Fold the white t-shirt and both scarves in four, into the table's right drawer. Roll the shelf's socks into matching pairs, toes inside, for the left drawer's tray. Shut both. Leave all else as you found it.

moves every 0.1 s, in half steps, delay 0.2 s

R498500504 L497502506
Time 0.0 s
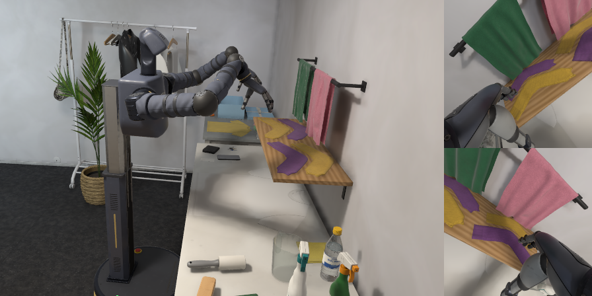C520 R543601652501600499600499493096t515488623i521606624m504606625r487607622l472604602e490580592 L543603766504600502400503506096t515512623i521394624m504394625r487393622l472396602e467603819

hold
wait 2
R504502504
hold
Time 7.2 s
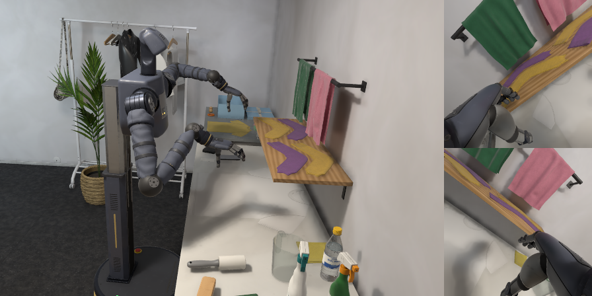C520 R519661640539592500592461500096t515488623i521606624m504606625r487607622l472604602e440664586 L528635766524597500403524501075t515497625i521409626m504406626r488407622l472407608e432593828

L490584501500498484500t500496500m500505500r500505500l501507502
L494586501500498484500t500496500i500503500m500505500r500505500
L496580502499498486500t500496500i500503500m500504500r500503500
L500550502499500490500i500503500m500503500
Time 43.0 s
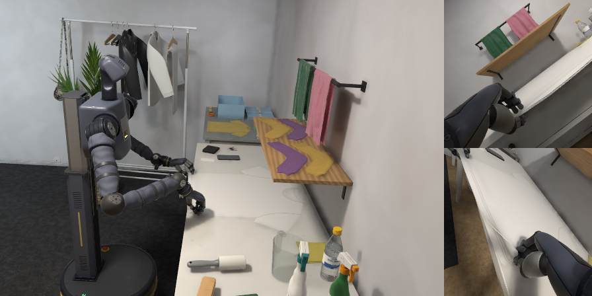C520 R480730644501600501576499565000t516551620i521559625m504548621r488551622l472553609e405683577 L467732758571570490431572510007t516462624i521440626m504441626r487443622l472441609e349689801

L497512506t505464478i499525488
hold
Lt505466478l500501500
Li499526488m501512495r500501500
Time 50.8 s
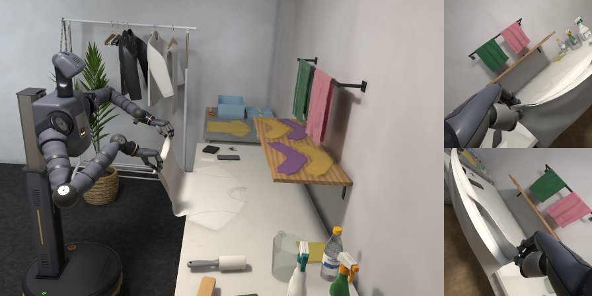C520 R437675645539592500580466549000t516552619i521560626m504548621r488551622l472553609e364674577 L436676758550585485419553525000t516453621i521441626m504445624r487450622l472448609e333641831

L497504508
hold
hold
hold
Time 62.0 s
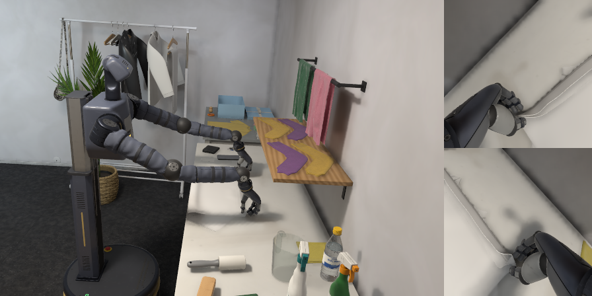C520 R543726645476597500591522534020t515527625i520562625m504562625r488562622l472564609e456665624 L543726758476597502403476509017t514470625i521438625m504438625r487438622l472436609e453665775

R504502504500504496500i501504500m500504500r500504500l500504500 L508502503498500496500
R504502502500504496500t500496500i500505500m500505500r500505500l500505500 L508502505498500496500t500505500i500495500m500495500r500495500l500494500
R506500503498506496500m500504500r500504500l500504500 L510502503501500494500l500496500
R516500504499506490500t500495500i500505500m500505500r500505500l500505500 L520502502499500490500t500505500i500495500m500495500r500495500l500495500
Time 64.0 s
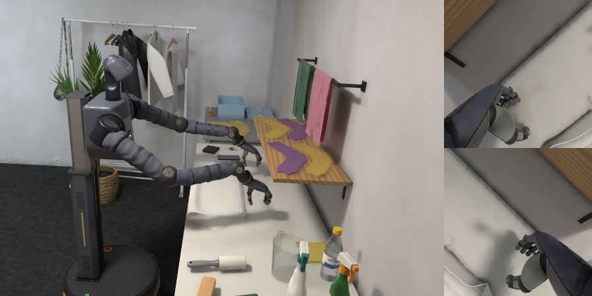C520 R556712645510599502597489520055t514512624i521581625m504582625r487583622l472584609e453669616 L556713759511599499401511510054t514488624i521418625m504418625r487418622l472416609e449666783

hold
hold
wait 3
R473500530501506490500 L476500476499496490500
R444496555502514480500 L447496447498494480500
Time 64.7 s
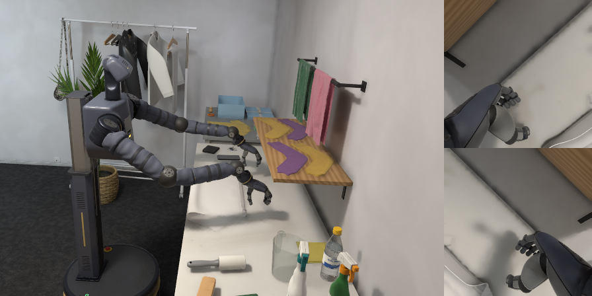C520 R556712645510599502597489520055t514512624i521581625m504582625r487583622l472584609e453669616 L556713758510599499401511510054t514488624i521418625m504418625r487418622l472416609e449666783

R428496563502516476500 L432496439499492474500
R432494558503516474500 L437496448499492474500
R441502545503516474500 L446502459499492474500
R451508531502516476500 L453508471498492476500
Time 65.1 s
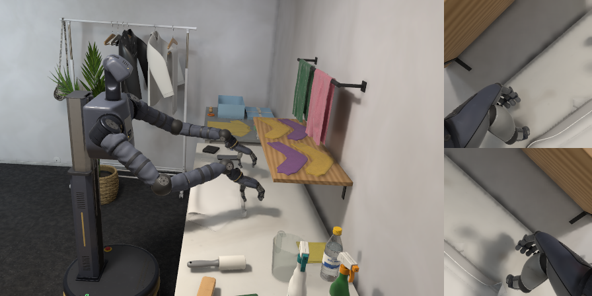C520 R545711655525597502596475510055t514512624i521581625m504582625r487583622l472584609e443682611 L546711748525597500403525505054t514488624i521418625m504418625r487418622l472416609e437677792

R456520518502512484500 L455520486498494484500
R459532508 L458532496
R466548503 L466548503e485522488
R474558501 L476558504e490522483
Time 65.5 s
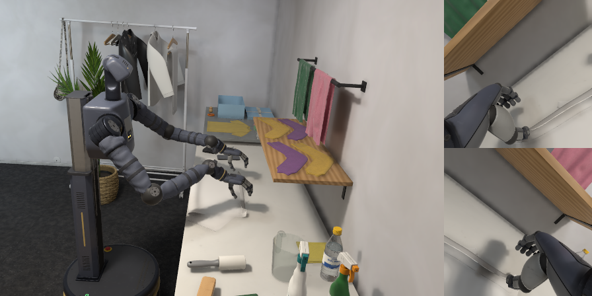C520 R535713660539592500592461500055t514512624i521581625m504582625r487583622l472584609e433691612 L536713743539592500408539500054t515488624i521418625m504418625r487418622l472416609e426685794

R486550501500500500500 L486554501e498522476
R498536502 L498538500e507516473
R506524503 L506524503e515510471
R512520503 L512520503e519508472
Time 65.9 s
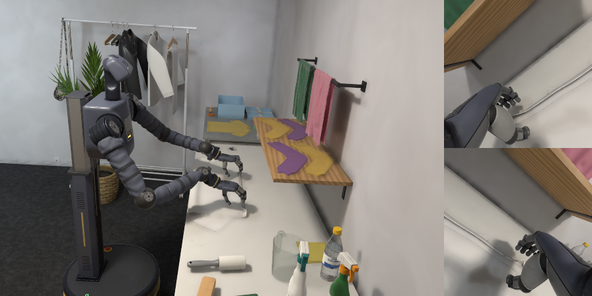C520 R531722660539592500592461500055t514512624i521581625m504582625r487583622l472584609e429695611 L531723743539592500408539500054t515488624i521418625m504418625r487418622l472416609e423688794

R514512503 L516516502
R516508504 L518508502
R522504502t501500500 L522504502
R526504503 L526506503
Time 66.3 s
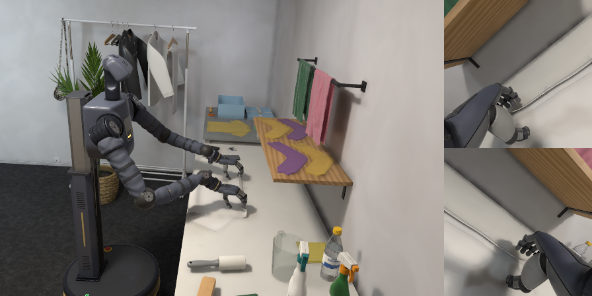C520 R533725660539592500592461500055t514512624i521581625m504582625r487583622l472584609e430695613 L534726743539592500408539500055t514488624i521418625m504418625r487418622l472416609e425688792

R532504503 L530506503t501501500
R534504503 L534504503
R536504501 L536506503
R538504502 L538506504
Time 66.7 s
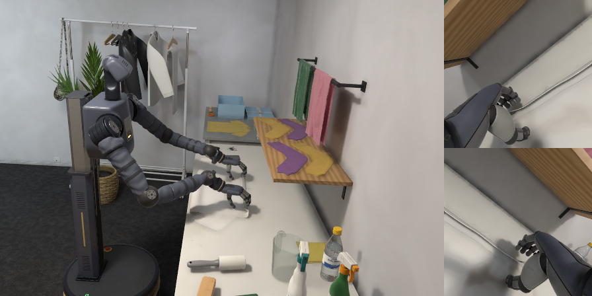C520 R539726660539592500592461500055t515512624i521581625m504582625r487583622l472584609e434693616 L539726743539592500408539500055t515488624i521418625m504418625r487418622l472416609e429687788

R538504504 L538506502
R538504504 L538506502t500499500
R536502503 L538504502
R534504503 L536506503
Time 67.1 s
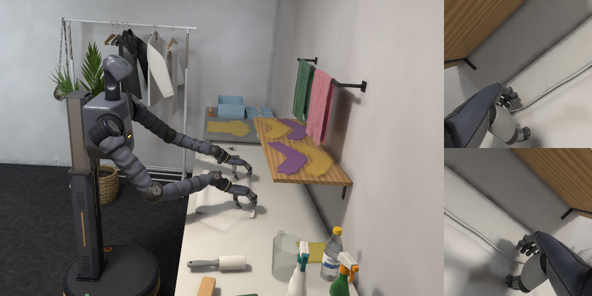C520 R546726660539592500592461500055t515511624i521581625m504582625r487583622l472584609e439689620 L547726743539592500408539500056t515489624i521418625m504418625r487418622l472416609e435685784

R536504503 L536504503
R538504504 L538504504
R538502502 L538506504
R536502503t500501501 L536504501
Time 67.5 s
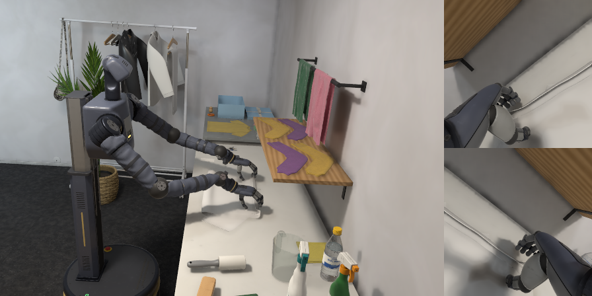C520 R554726660539592500592461500055t515511624i521581625m504582625r487583622l472584609e444685625 L555726743539592500408539500055t515488624i521418625m504418625r487418622l472416609e441682778

R532504503 L534504501
R528502503 L530504501
R524496502 L524496502
R518486504 L518486504
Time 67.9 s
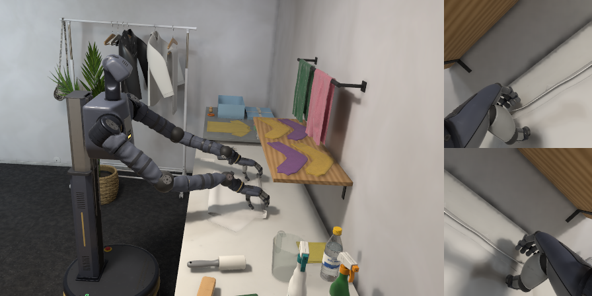C520 R561725660539592500592461500055t515512625i521581625m504582625r487583622l472584609e448680631 L562726743539592500408539500055t515488624i521418625m504418625r487418622l472416609e446678772

R514464503t500500499e509482467 L514464503e517480492
R510446503 L510446503e514476501
R504458502 L506458503
hold
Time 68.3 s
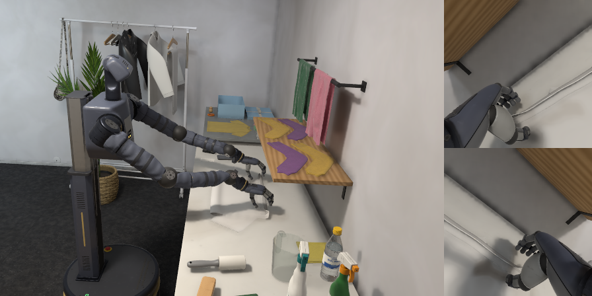C520 R565720660539592500592461500054t515512625i521581625m504582625r487583622l472584609e451676630 L565720743539592500408539500055t515488624i521418625m504418625r487418622l472416609e449674773

hold
hold
hold
L500502502
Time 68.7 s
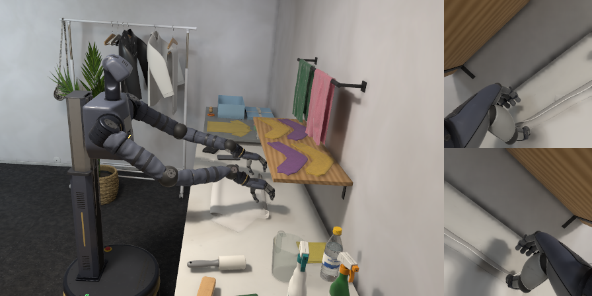C520 R565716660539592500592461500055t515512624i521581625m504582625r487583622l472584609e452675630 L566716743539592500408539500055t515488624i521418625m504418625r487418622l472416609e449673774

B503500500
B514500500
B527500500
B533500500
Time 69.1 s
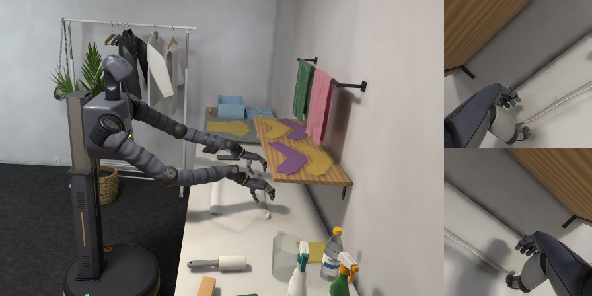C520 R566715660539592500592461500055t515512624i521581625m504582625r487583622l472584609e454675630 L566715743539592500408539500055t515488624i521418625m504418625r487418622l472416609e451673774

B527500500
hold
hold
hold
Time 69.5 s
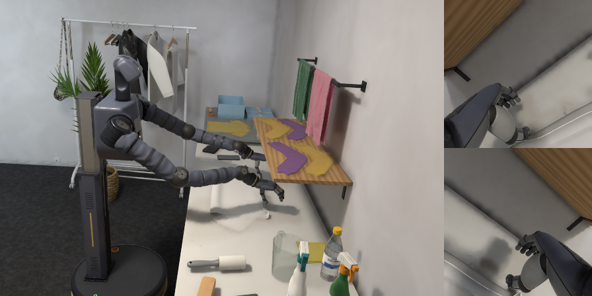C520 R580718660538592500592462500055t515512624i521581625m504582625r487583622l472584609e464675629 L580718743538592500408538500055t515488624i521418625m504418625r487418622l472416609e462673774

hold
hold
hold
hold
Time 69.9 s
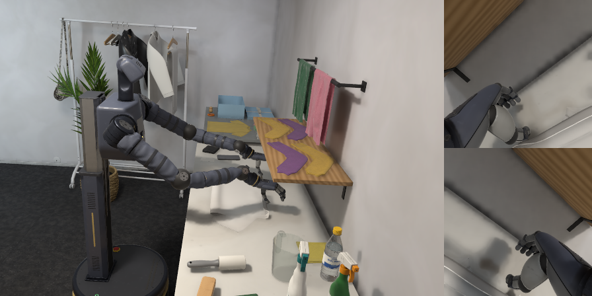C520 R576715660540592500592460500055t515512624i521581625m504582625r487583622l472584609e463676629 L576715743540592500408540500055t515488624i521418625m504418625r487418622l472416609e460674775

hold
hold
hold
R490502503500500504500t500501500r500497500l500498500 L492502501500500504500r500503500l500503500
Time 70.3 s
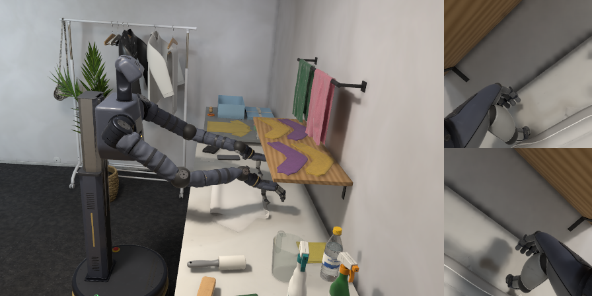C520 R578717660539592500592461500055t515512624i521581625m504582625r487583622l472584609e464675630 L579717743539592500408539500055t515488624i521418625m504418625r487418622l472416609e461673774

R485512505499500510500t500509500i500495500m500498500r500494500l500495500 L490510499499500510500t500491500i500505500m500502500r500506500l500506500
R481512506499500512500t500504500i500497500m500497500r500497500l500497500 L486512497499500514500t500497500i500503500m500503500r500503500l500503500
R479508506499500512500t500505500i500495500m500495500r500495500l500495500 L482508496501500512500t500495500i500505500m500505500r500505500l500505500
R477506506501500514500t500503500i500495500m500495500r500495500l500495500 L480506496501500512500t500496500i500505500m500505500r500504500l500504500
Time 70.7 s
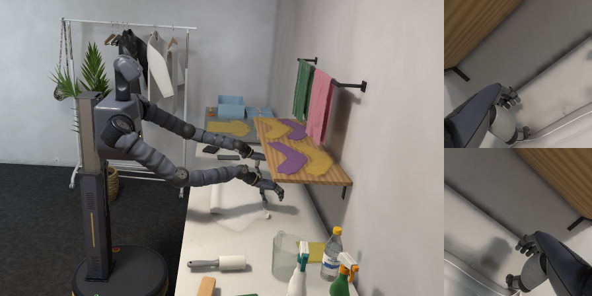C520 R575717661535594500594465500049t515516624i521579625m504581625r487579622l472581609e463676628 L576717742535594500406535500050t515484624i521421625m504419625r487422622l472420609e461673775

R477508506501500514500m500495500l500495500 L480510496499500514500t500496500i500505500m500505500r500505500l500505500
R479510506499500512500t500503500i500496500m500495500r500495500l501495500 L482510494499500514500t500496500i500505500m500505500r500505500l500505500
R481510506499500512500t500503500i500496500m500495500r500495500l501494500 L484510494501500512500t500496500i500505500m500505500r500505500l500505500
R479508506501500512500t500504500i500496500m500495500r500495500 L482508496501500512500i500505500m500505500r500505500l500505500
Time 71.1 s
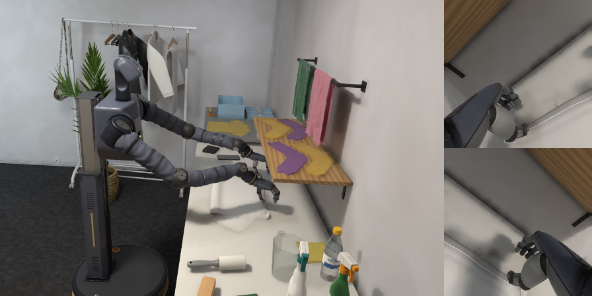C520 R570718661526596500596474500040t515520624i521574625m504575625r488574622l472575609e463676627 L572718741526597500403526499040t515480624i521426625m504425625r487426622l472425609e461673776

R479508506501500512500i500496500m500495500r500495500l500495500 L482508496499500512500t500496500i500505500m500505500r500505500l500505500
R479510506499500514500t500504500i500496500m500495500r500495500l500496500 L482508496499500512500t500496500i500505500m500505500r500505500l500505500
R481510506499500514500t500508500i500496500m500495500r500495500l500495500 L482510496499502512500t500496500i500506500m500505500r500505500l501505500
R481508508501500512500t500504500i500496500m500495500r500495500l500496500 L482510494499502514500t499496500i500506500m500505500r500505500l501504500
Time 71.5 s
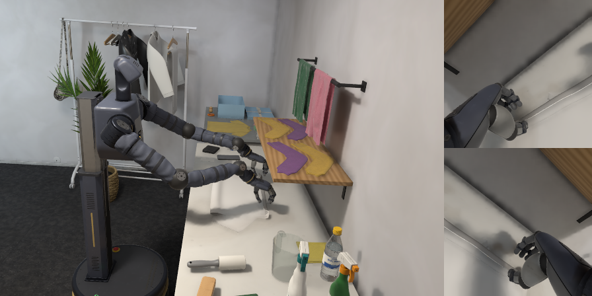C520 R565719662518598500598482500031t515523624i521569625m504569625r488568622l473569609e463677626 L567719739518598500402518499030t516476624i521432626m504431625r487433622l472431609e461673776

R481510506501500512500t499504500i500496500m500495500l500497500 L484510496501500512500t499495500m500505500
R488514503t499504500i500496500 L492514497501500508500t500495500
R496518502499500506500t500509498i500497499m500498499 L498520500499500506500t500495499i500503499
R502522502t502522493i499490497m500495498 L500522502t501486496i500507498m500504499
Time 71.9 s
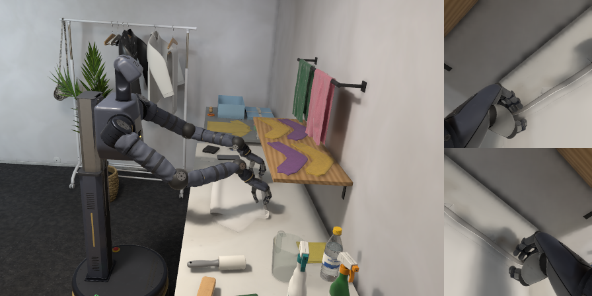C520 R561721663509600500600491500020t515529624i521564625m504563625r488562622l473564609e463677626 L564721738509600501400509500018t515471624i521439626m504437625r487438622l473435609e461673776

R502520504t501504499i500498500m500499500 L502520504t500499500i500499500m500501500
R500520504500500502500t501510496i500494498m500497499 L502520502500500502500
R500518504t499492503i500504501m500502501 L500518502i500496501m500498500
R502516502t499491503i500503501 L500518502m500499500
